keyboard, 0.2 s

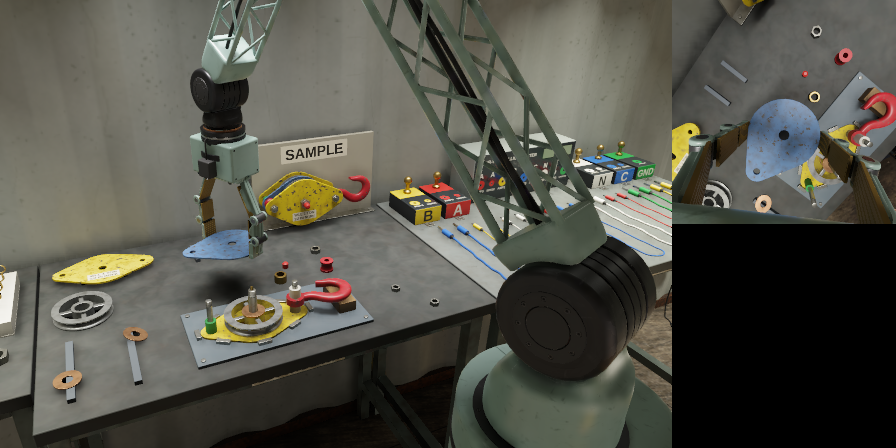R -225 570 1077, -1 100 2, 82 2 -58, 131. Camera 694, 0 44 90, 100 -1 0

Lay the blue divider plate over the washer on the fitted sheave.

> d19 s44 x14
